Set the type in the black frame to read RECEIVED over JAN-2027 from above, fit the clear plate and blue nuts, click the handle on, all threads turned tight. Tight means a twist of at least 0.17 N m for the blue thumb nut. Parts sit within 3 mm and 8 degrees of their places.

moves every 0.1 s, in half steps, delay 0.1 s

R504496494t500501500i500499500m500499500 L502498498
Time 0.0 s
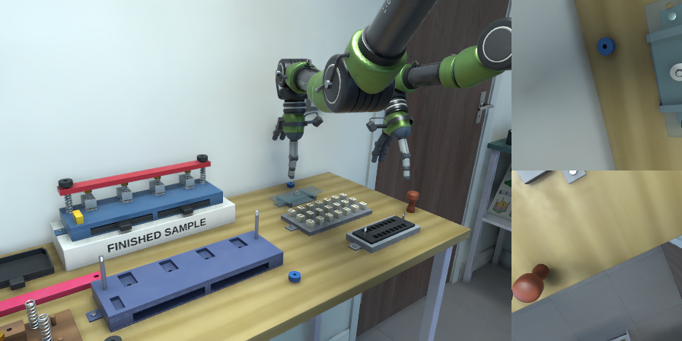C520 R599595519500600500477500597126t500425646i512574647m488574647e633511464 L525590526489588547520548415126t500575645i512426647m488426647e548527431

Rt500506500i500495500m500495500
Rt500519504i500480505m500480505
Rt500521504i500476505m500476505
Rt500522503i500476504m500476504
Rt500518500i500476502m500476502
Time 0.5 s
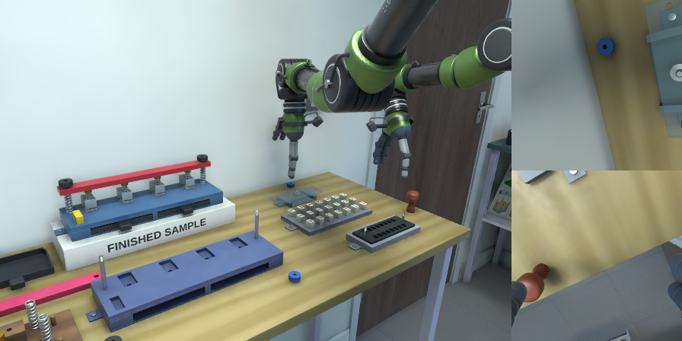C520 R599595519500600500477500597102t500440649i512559650m488559650e634511463 L525590526489588547520548415126t500575645i512426647m488426647e548527431

Rt500514498i500479500m500476500
Rt500512497i500483499m500476498
Rt500510497i500488498m500476497
Ri500491497m500477495
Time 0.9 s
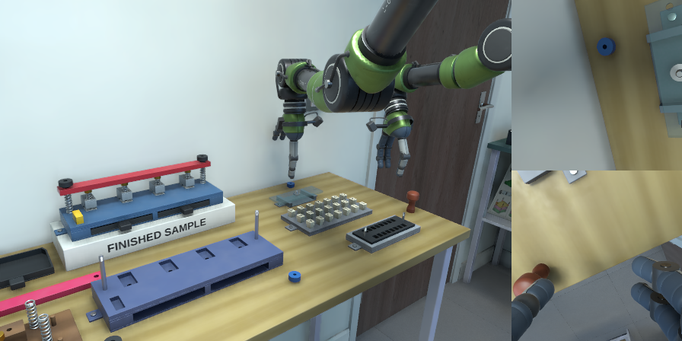C520 R599595519500600500477500597056t500459648i512533652m488531652e634511463 L525590527489588547520548415126t500575645i512426647m488426647e548527431

Ri500493497m500478493
Ri500494496m500478491
Rm500479490
Rm500480488
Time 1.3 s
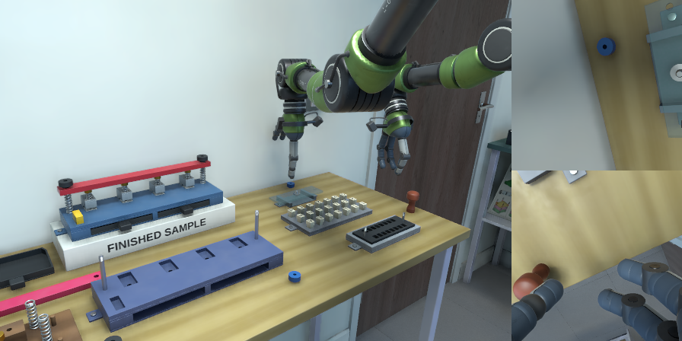C520 R599595519500600500477500597031t500466646i512523648m488505645e634511463 L525590527489588547520548415126t500575645i512426647m488426647e548527431

Rm500485489
Rm500490490
Rm500494492
R502492496m500496492e496482508 L502492496
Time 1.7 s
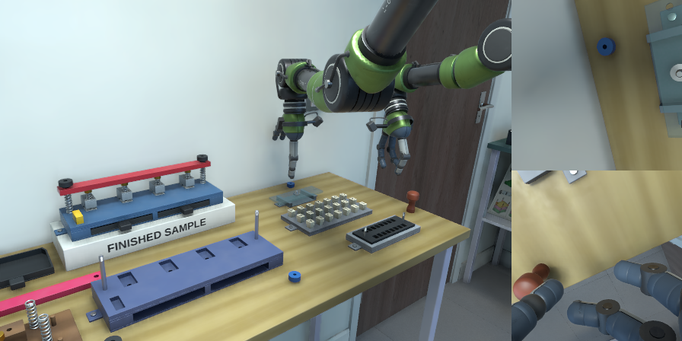C520 R599595519500600500477500597020t500466646i512521646m488485632e634511463 L525590527489588547520548415126t500575645i512426647m488426647e548527431

R502478496m500496493e496468508 L502478496e498476506
R502458496m500497493e498456504 L502458498e498460506
R504444494m500497493e500450502 L502444498e498446506
R504438494m500498493e500442502 L502440496e498442506
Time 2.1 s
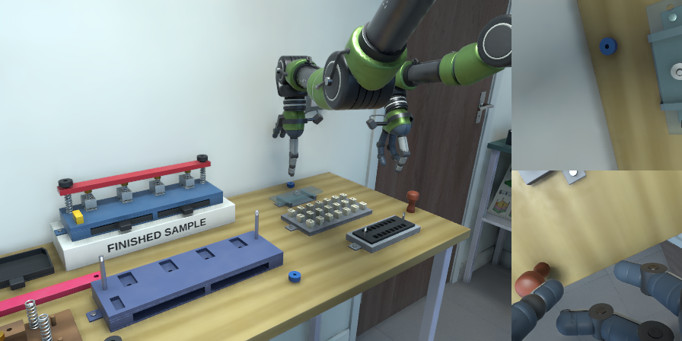C520 R599592520500600500477500597018t500466646i512521646m488480623e633508464 L525587527489588547520548415126t500575645i512426647m488426647e548525431

R504446494m500499493e498436506 L502448496e498440506
R504460496m500499493e496440510 L502464496e498450506
Rm500499493
Rm500499493
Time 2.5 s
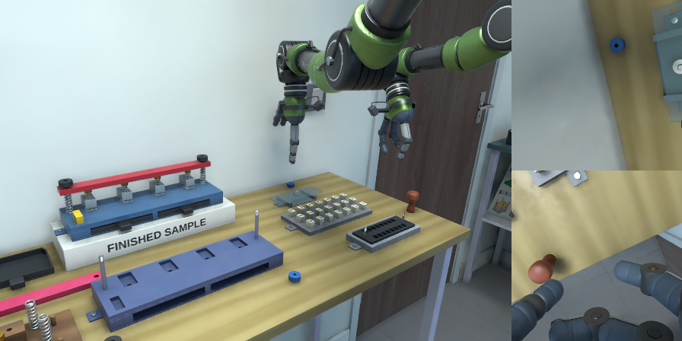C520 R599584519500600500477500597017t500466646i512521646m488478614e634500463 L525579526489588547520548415126t500575645i512426647m488426647e548517431

Rm500500493
Rm500500493
Rm500501493
Rm500501493
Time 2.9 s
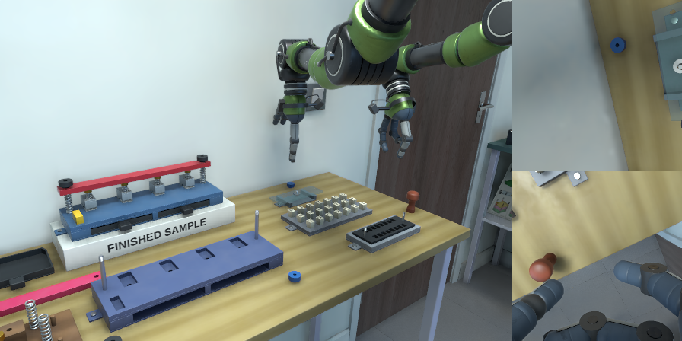C520 R599583520500600500477500597016t500466646i512521646m488477606e633499464 L525578526489588546520548415126t500575645i512426647m488426647e548515431

R508498496502504500500m500501494 L502496496
R522504507506514500500 L502492496504500502500
R543512520510528498500 L502488494508500502500
R562516531514544497500 L504484492512500503500
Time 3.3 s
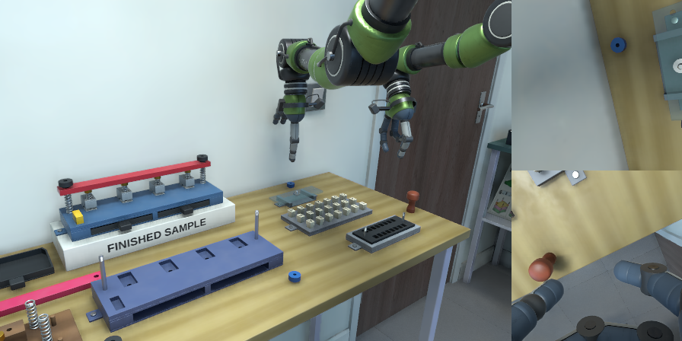C520 R600583520500600501479499598017t500466646i512521646m488478598e634500463 L525578526489588547520548415126t500575645i512426647m488426647e548516430

R578520536518554495500 L504480490514500503500
R590520538518562495500 L505476488514500503500
R600520535518568495500 L505472484516500503500
R607518529518576497500 L507468480518500505500
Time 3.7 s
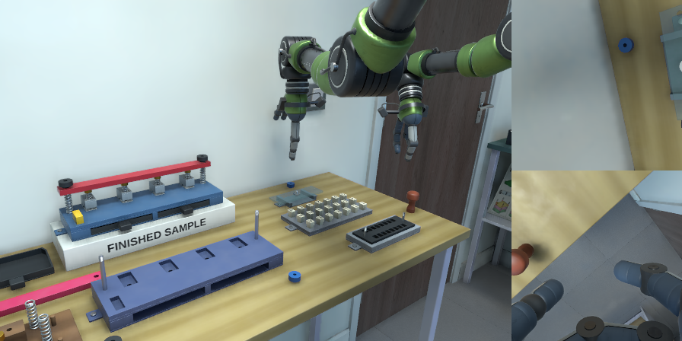C520 R611587526504600509507491599017t500466646i512521646m488478598e642507461 L525575525487584553519555418126t500575645i512426647m488426647e549520425

R613516521516580497500 L507464476520500505500
R619512510514584499500 L507460472520500505500
R620508502512586501500 L506456468520500505500
R618506490510588504500 L508454466520500505500
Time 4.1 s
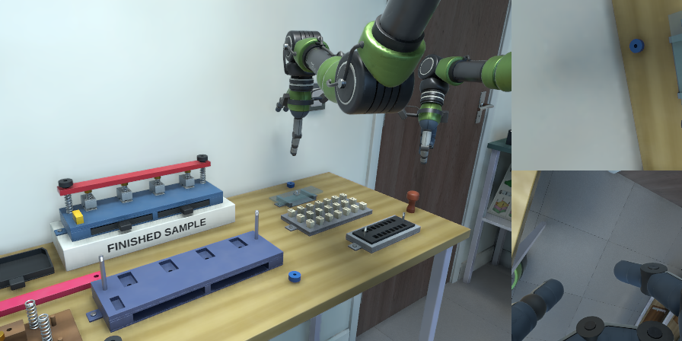C520 R630590531511598514548482586017t500466646i512521646m488478598e654516455 L526570522485577562518563425126t500575645i512426647m488426647e551526417

R613502481508588504500 L508452464520500505500
R605498471506588506500 L510450459520500505500
R598494465504586508500 L510448457520500505500
R588490460503582512500 L510448455518500505500
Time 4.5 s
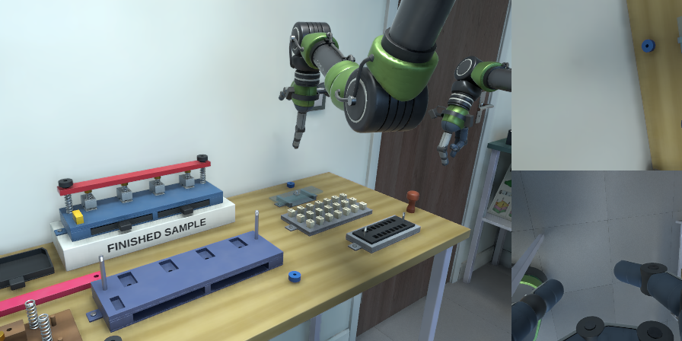C520 R649591529516598512584480550017t500466646i512521646m488478598e664525445 L527562517483569570516572433126t500575645i512426647m488426647e553531408

R578488456501576514500 L510450455518500503500
R566484455499570514500 L510452457516500503500
R556484455499564514500 L508454460516500503500
R546482458499556514500 L506458464514500503500
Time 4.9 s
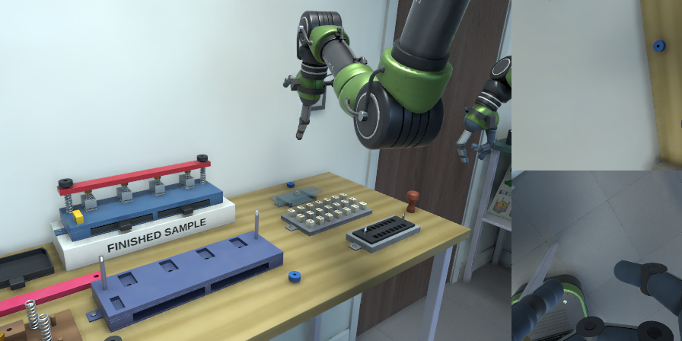C520 R662589523513599506599487508017t500466646i512521646m488478598e671532434 L529553510482561577514579440126t500575645i512426647m488426647e555535399

R536484462499546512500 L506466468512500503500
R523488475498530508500 L505478478
hold
L500496496
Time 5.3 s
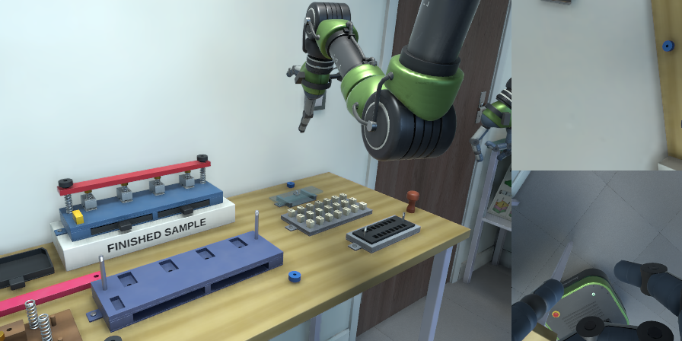C520 R669587517507600502598494480017t500466646i512521646m488478598e673535426 L530547505481555581513583446126t500575645i512426647m488426647e557537392

hold
hold
hold
hold
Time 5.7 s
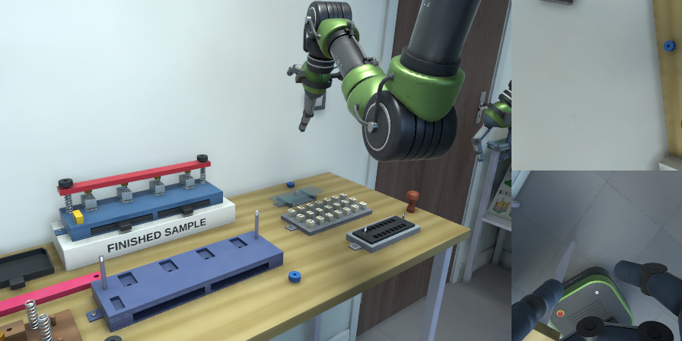C520 R669587516506600502597494478017t500466646i512521646m488478598e673535425 L530547505481555581512583446126t500575645i512426647m488426647e557537392

R500498496 L500498494
R500496494 L500496494
L500496494
hold
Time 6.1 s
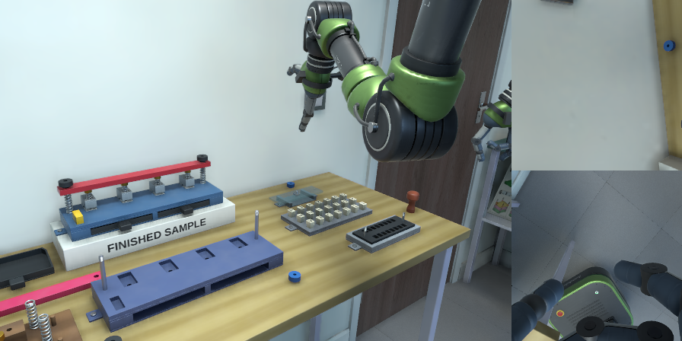C520 R669586516506600502597494478017t500466646i512521646m488478598e673535425 L530547504481555581512584446126t500575645i512426647m488426647e557537392

hold
hold
B500503502
B500511509
B499523519
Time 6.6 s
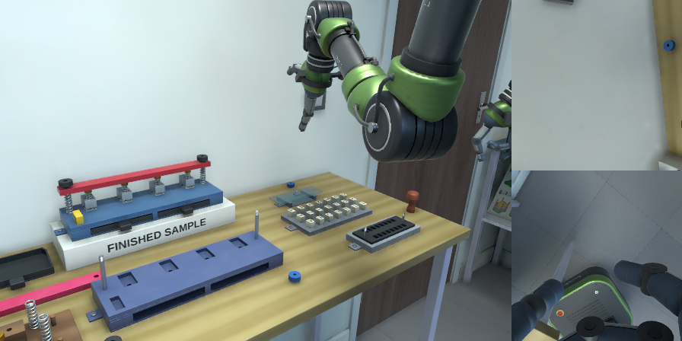C520 R669586516506600502597494478017t500466646i512521646m488478598e673535425 L530546504480555581513583446126t500575645i512426647m488426647e557537392

B498535528
B497546536
B497554543
B496560548
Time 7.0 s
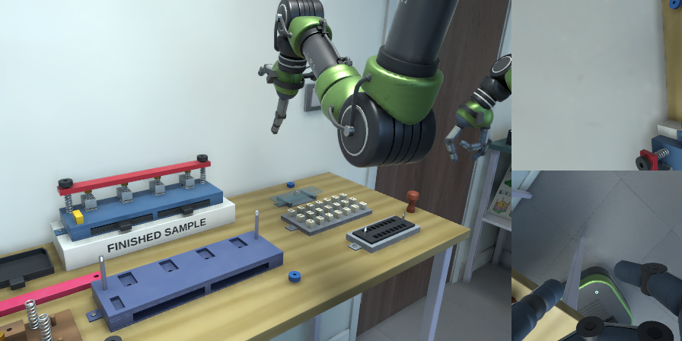C520 R645587516506600502599495486017t500466646i512521646m488478598e655535425 L507546493474555579516583447126t500575645i512426647m488426647e541537383

B495563551
B495563551
B496561550
B496556546
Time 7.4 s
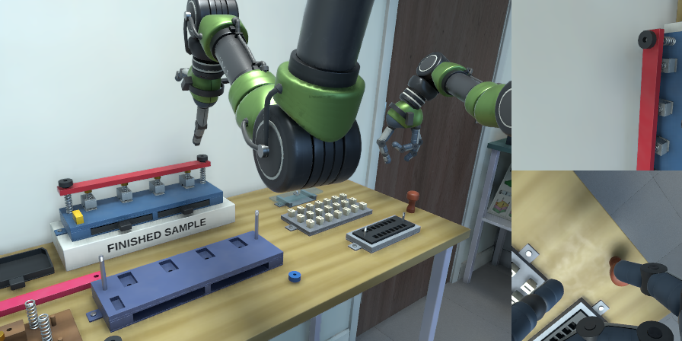C520 R595586508506600503600494501017t500466646i512521646m488478598e620535420 L462547466463555575524583451126t500575645i512426647m488426647e514537362

B496550541
B497541534
B499531526
B500519516
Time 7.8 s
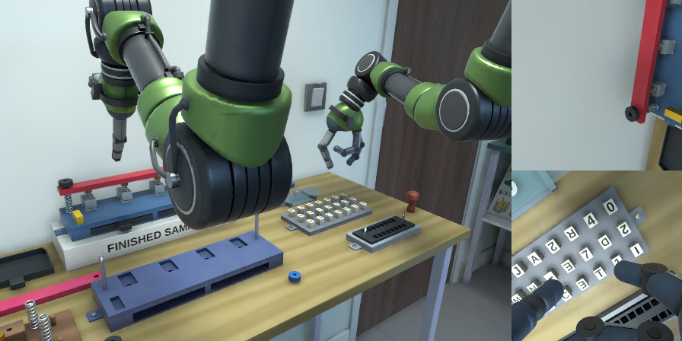C520 R557586497506600504599494513017t500466646i512521646m488478598e592535413 L430547438454555570530583454126t500575645i512426647m488426647e495537342

hold
hold
hold
hold
